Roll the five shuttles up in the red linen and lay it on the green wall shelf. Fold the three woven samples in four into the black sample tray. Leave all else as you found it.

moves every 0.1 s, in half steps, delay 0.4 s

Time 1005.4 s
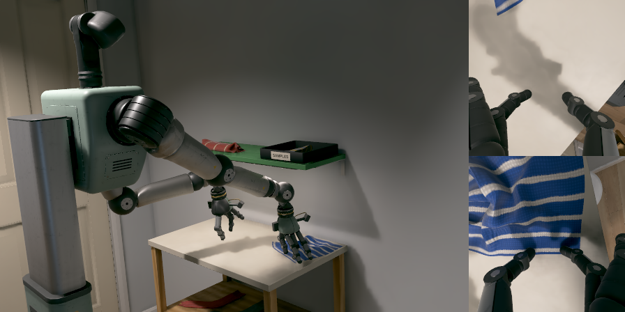C510 R544676675504600504542502409037t500473645i523602629m500528647r477603629e488579615 L487660706512599512456516412050t500535645i523397629m500467647r477400631e400611661

Rt500506500m500495500
Rt500506500
Rt500506500m500496501
Rt500506500m500496501
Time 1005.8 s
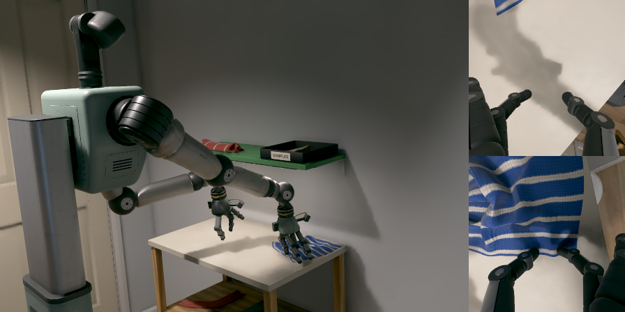C510 R544676675504600504542502409025t500480645i523602629m500523646r477603629e488579615 L487660706512599512456516412050t500535645i523397629m500467647r477400631e400611661

Rt500506500m500496501
Rt500506500m500495500
Rt500506500m500495500
Rt500506500m500495500
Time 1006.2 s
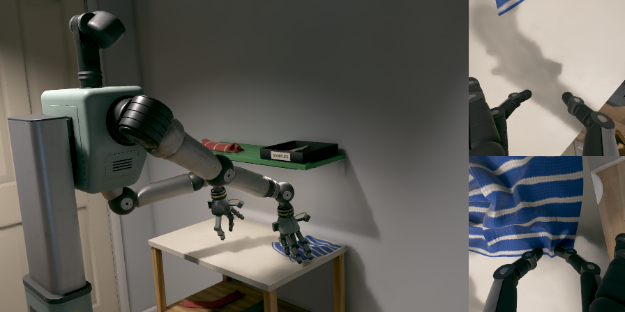C510 R544676675504600504542502409014t500486645i523602629m500518647r477603629e488580615 L487660706512599512456516412050t500535645i523397629m500467647r477400631e400611661

Rt500506499m500495500
Rt500506499m500495500
Rm500497499
Rt500509496i500498502m500487495r500498502
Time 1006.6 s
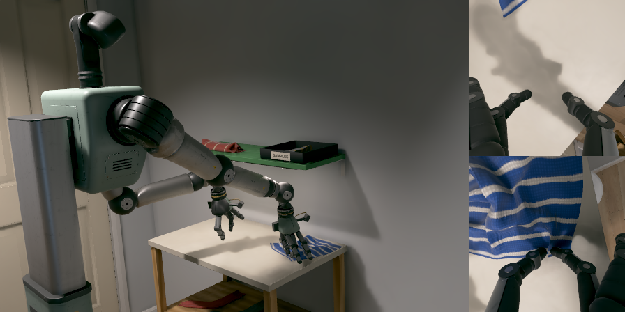C510 R544676675504600504542502409003t500492645i523602629m500513647r477603629e488580615 L487660706512599512456516412050t500535645i523397629m500467647r477400631e400611661

Rt500517491i500496504m500475488r500495505
Rt500522487i500494505m500467481r500494505
Ri500494505r500494505
Ri500494505r500494505
Ri500494505r500494505
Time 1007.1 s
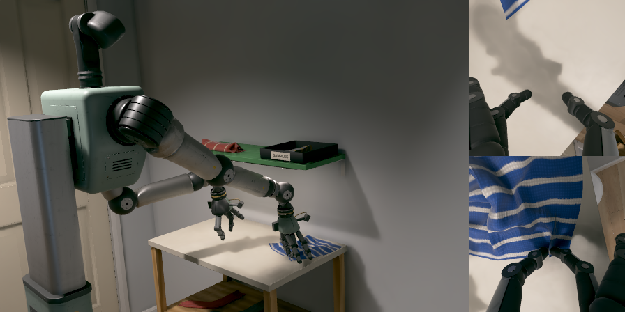C510 R544676675504600504542502409000t500495645i523602630m500512647r477602630e488580615 L487660706512599512456516412050t500535645i523397629m500467647r477400631e400611661

Ri500493505r500493505
hold
hold
R497500494501500501500i500496502r500497502
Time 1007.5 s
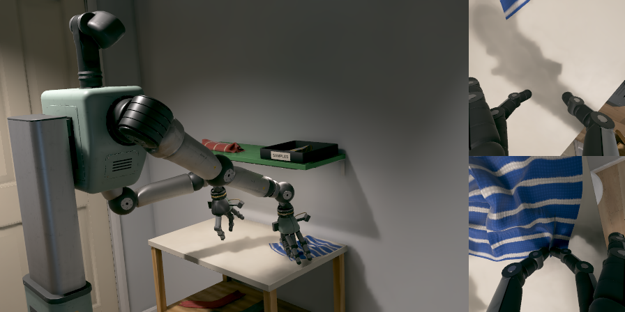C510 R544676675504600504542502409000t500495645i523595635m500511647r477595635e488580615 L487660706512599512456516412050t500535645i523397629m500467647r477400631e400611661

Ri500496503r500496502
Ri500495503
Ri500497502
Ri500501499r500497502
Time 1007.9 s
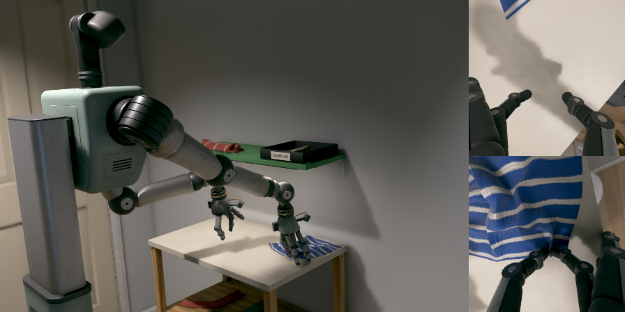C510 R544676675504600505542502409000t500495645i523589640m500511647r477589640e488580615 L487660706512599512456516412050t500535645i523397629m500467647r477400631e400611661

Ri500501499r500496502
hold
Ri500498501r500499500
Ri500497502r500498501
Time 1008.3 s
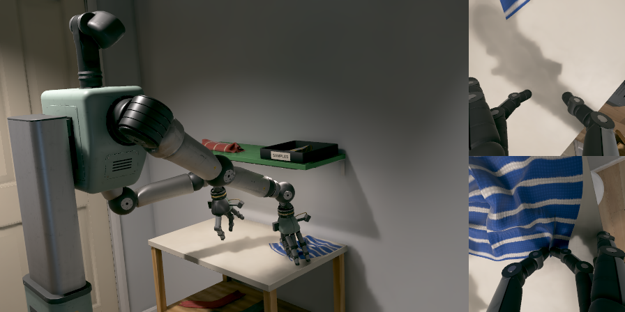C510 R544676675503600505542503409000t500495645i523584643m500511647r477585642e488580615 L487660706512599512456516412050t500535645i523397629m500467647r477400631e400611661

Ri500497502r500498501
R496500493503498500500i500498501r500497501
Ri500500499
R496500496500500500500i500500499
Ri500499500
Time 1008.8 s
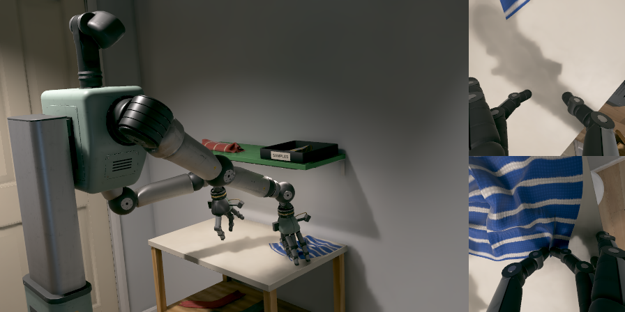C510 R544676675503600505542503409000t500495645i523583643m500511647r477580644e488580615 L487660706512599512456516412050t500535645i523397629m500467647r477400631e400611661

Ri500496502
Rr500499500
hold
hold
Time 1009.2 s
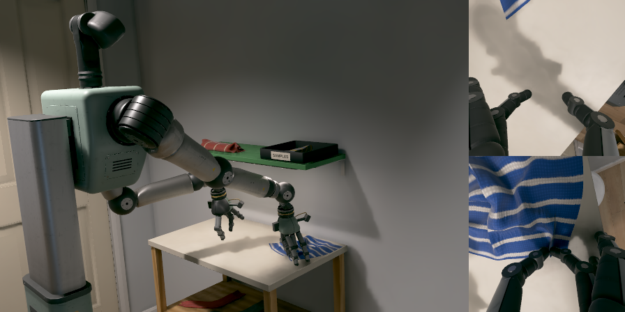C510 R544676675503600506543504410000t500495645i523582643m500511647r477578645e487581615 L487660706512599512456516412050t500535645i523397629m500467647r477400631e400611661

Re501508493
Re498520485
Re499524480
Re501520482
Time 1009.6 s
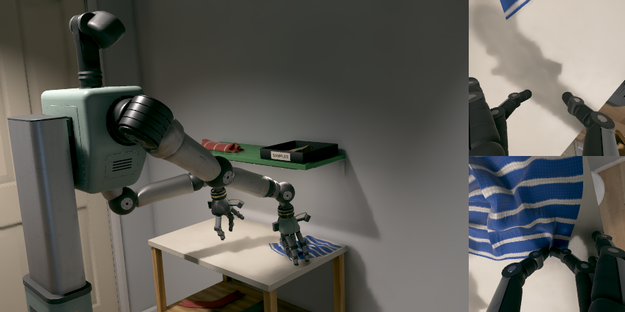C510 R544676675503600506543504410000t500495645i523578645m500511647r477577645e487581615 L487660706512599512456516412050t500535645i523397629m500467647r477400631e400611661

R496498493
R494494492501498499500e495520485
R493490493e491524481
R491486492503498497500e487524485
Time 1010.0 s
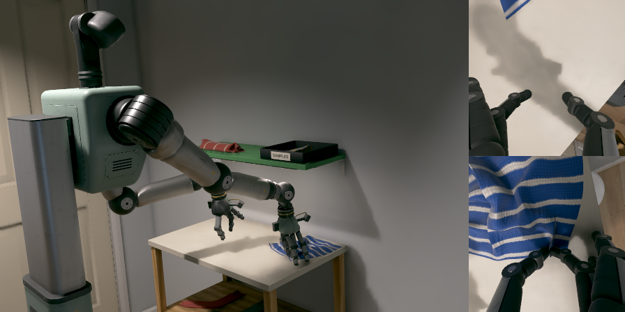C510 R544676675504600506543504410000t500495645i523578645m500511647r477577645e486586611 L487660706512599512456516412050t500535645i523397629m500467647r477400631e400611661

R490484490504496496500
R487488491503494494500
R487492488503494494500
R485494486503494494500
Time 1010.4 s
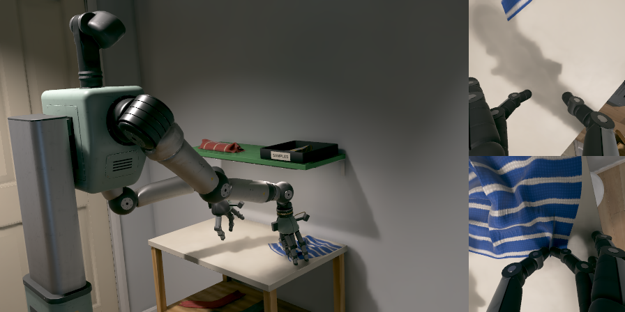C510 R544674674505600507544504410000t500495645i523578645m500511647r477577645e483592607 L487660706512599512456516412050t500535645i523397629m500467647r477400631e400611661

R484494482503494494500
R482494484504494493500
R482496484504494493500
R481496482503494494500
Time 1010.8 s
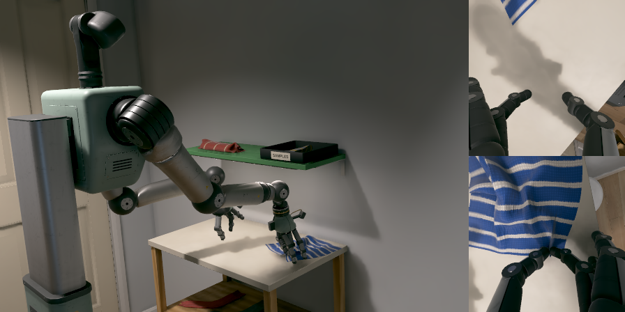C510 R541673672509599510548504412000t500495645i523578645m500511647r477577645e478599602 L487660706512599512456516412050t500535645i523397629m500467647r477400631e400611661

R482498481504494496500
R482498484504492496500
R482498484503492494500
R484498482501494496500
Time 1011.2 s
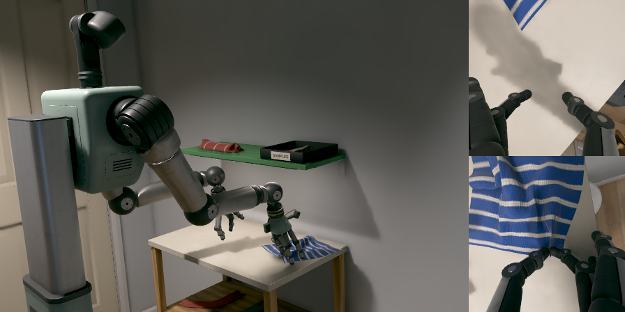C510 R538672668513598513552504415000t500495645i523578645m500511647r477577645e472605595 L487660706512599512456516412050t500535645i523397629m500467647r477400631e400611661

R484500482503494497500
R482498484503494497500
R482498484503494497500
R485500484503494497500
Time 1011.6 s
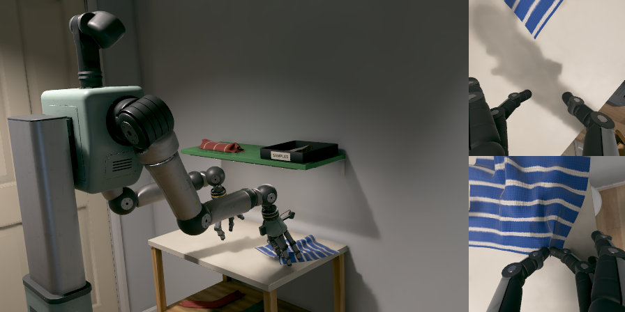C510 R534672665516597515557504418000t500495645i523578645m500511647r477577645e468610589 L487660706512599512456516412050t500535645i523397629m500467647r477400631e400611661

R485500484504494496500
R485498484504494496500
R487498485503494497500
R488500486501494496500
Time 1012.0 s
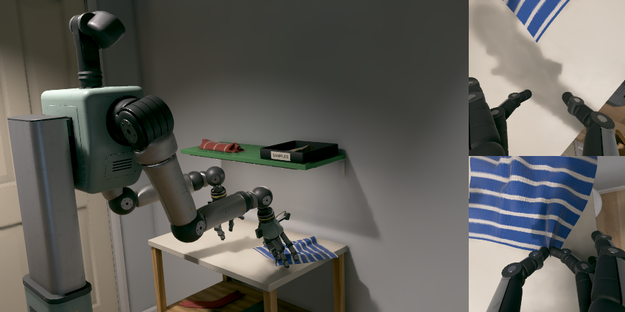C510 R531672662517597518561504421000t500495645i523578645m500511647r477577645e464613584 L487660706512599512456516412050t500535645i523397629m500467647r477400631e400611661

R491500489
R493498493501498499500
R494498495
R497498497500498500500
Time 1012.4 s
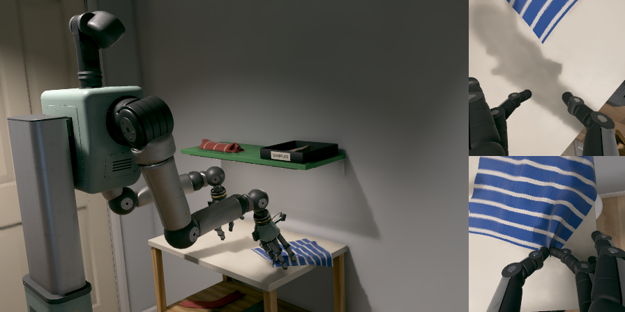C510 R528672659520596521564504423000t500495645i523578645m500511647r477577645e460615579 L487660706512599512456516412050t500535645i523397629m500467647r477400631e400611661

hold
hold
hold
hold
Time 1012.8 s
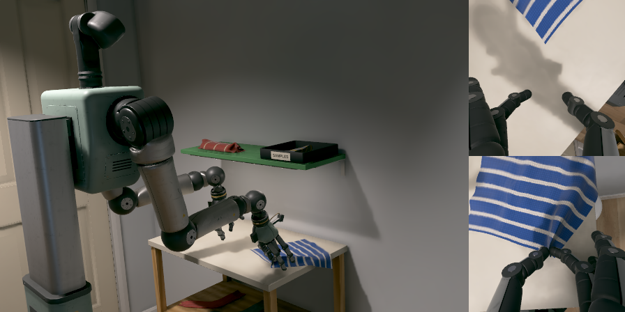C510 R527672658520595522565504424000t500495645i523578645m500511647r477577645e459616578 L487660706512599512456516412050t500535645i523397629m500467647r477400631e400611661

hold
R499500501
hold
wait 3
R493498504501502499500
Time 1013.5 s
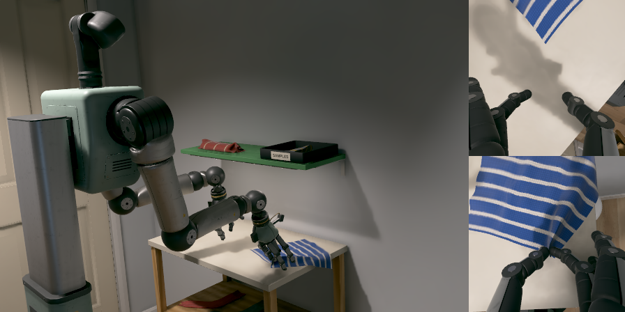C510 R528672658520596522565504424000t500495645i523578645m500511647r477577645e459616578 L487660706512599512456516412050t500535645i523397629m500467647r477400631e400611661

R486498509
R481498512500504500500
R478498515501506499500
R472498518501506499500
R469500515501508499500
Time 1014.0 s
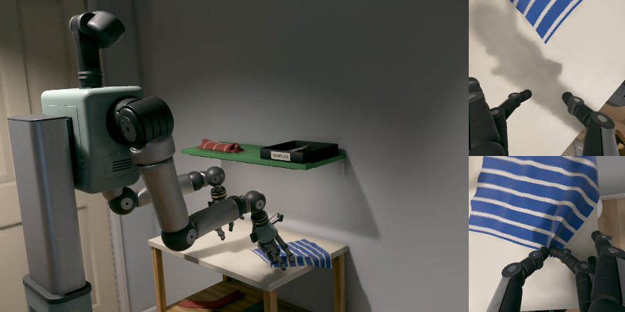C510 R526672659520595522565504424000t500495645i523578645m500511647r477577645e459616578 L487660706512599512456516412050t500535645i523397629m500467647r477400631e400611661

R469498512501508499500
R469498507501506499500
R473498502501506499500
R476500499501506499500
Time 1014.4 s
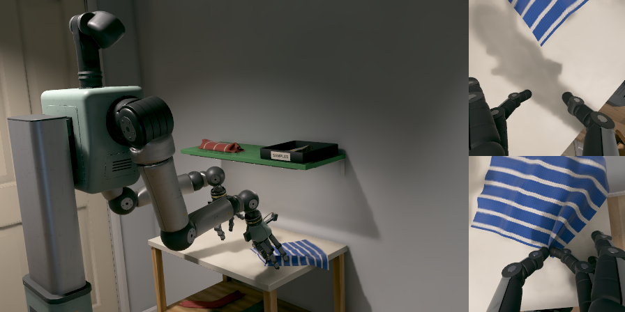C510 R521672663522595522561504421000t500495645i523578645m500511647r477577645e458616579 L487660706512599512456516412050t500535645i523397629m500467647r477400631e400611661

R480500495501506499500
R478500491501506499500
R476498488503504497500
R474498484503504497500
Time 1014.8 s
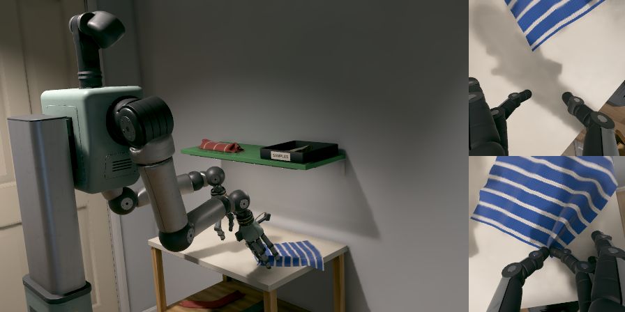C510 R515672664525595521557504418000t500495645i523578645m500511647r477577645e457616578 L487660706512599512456516412050t500535645i523397629m500467647r477400631e400611661

R472500480503504497500e500506473
R472500480503504497500
R474498478501504499500
R474498478500506497500
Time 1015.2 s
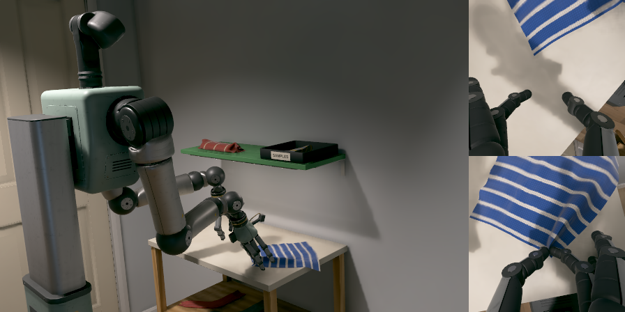C510 R510672662527594522554504416000t500495645i523578645m500511647r477577645e455617573 L487660706512599512456516412050t500535645i523397629m500467647r477400631e400611661

R477500478
R479502478501502499500
R482500478501502499500
R483498474501502499500
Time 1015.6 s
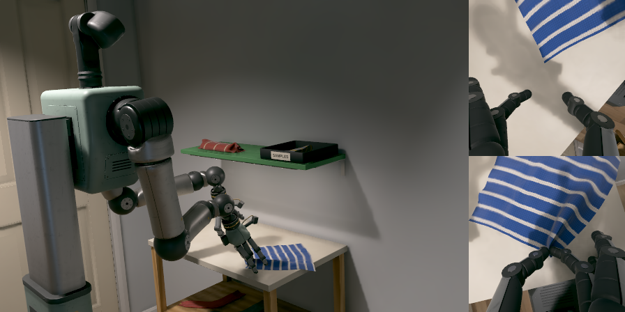C510 R505672658530593522551504414000t500495645i523578645m500511647r477577645e456619567 L487660706512599512456516412050t500535645i523397629m500467647r477400631e401611661

R486498474501502499500
R489500471501502499500
R492500471500502497500
R493502469500502497500
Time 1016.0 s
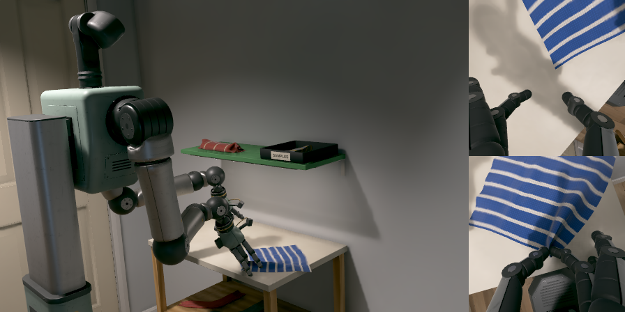C510 R501672653532592522549504413000t500495645i523578645m500511647r477577645e455620561 L487660706512599512456516412050t500535645i523397629m500467647r477400631e401611661

R496500472501502499500
R496500475501502499500
R498500482
R498500487
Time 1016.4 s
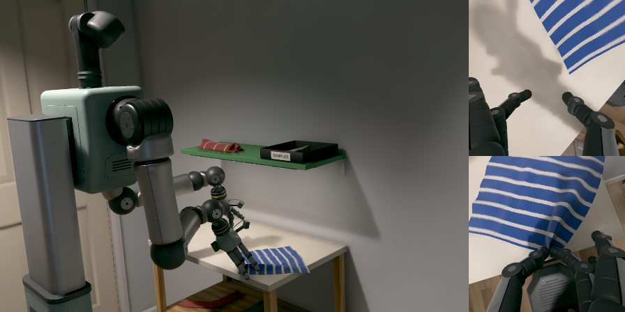C510 R499672646534592522548503412000t500495645i523578645m500511647r477577645e455620555 L487660706512599512456516412050t500535645i523397629m500467647r477400631e401611661

hold
hold
hold
R499500499t500519489m500470483r500501500 L503498497499502501500t500502500m500498500
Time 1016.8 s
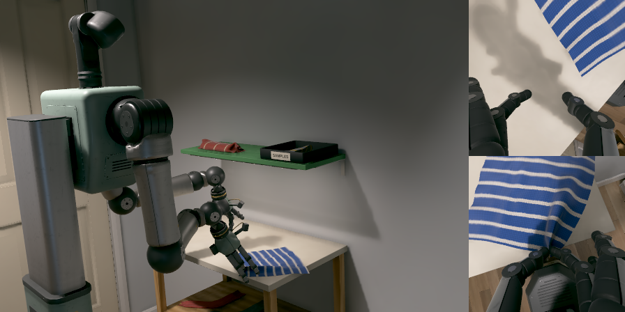C510 R499673642534591522547504412000t500495645i523578645m500511647r477577645e453620551 L487660706512599512456516412050t500535645i523397629m500467647r477400631e401611661

R499504499t500504495i500508496m500485491r500508496 L505498494499506501500t500503500m500497500
Rt500481500i500516491m500509499r500515492 L507498493499508501500
Rt500472500i500522485m500524500r500519489 L510498493499510501500
Rt500471501i500516488m500528501r500516489 L512498492497512500500
R499496499t500478500i500510492m500519501r500511491 L512498490497512500500
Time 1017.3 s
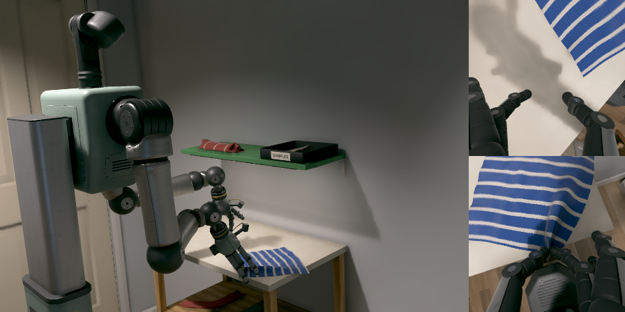C510 R499673642534591522547504412000t500495645i523578645m500511647r477578645e453620551 L488660706511599511455515412051t500535645i523397629m500466647r477400631e402611661

R497484497t500488500i500505496m500507500 L512498490499512501500
R496472496t500495500r500502498 L512498492499512501500
R497470494500498500500 L512500492499512501500
R497472494499494501500r500505496 L514500491499514501500
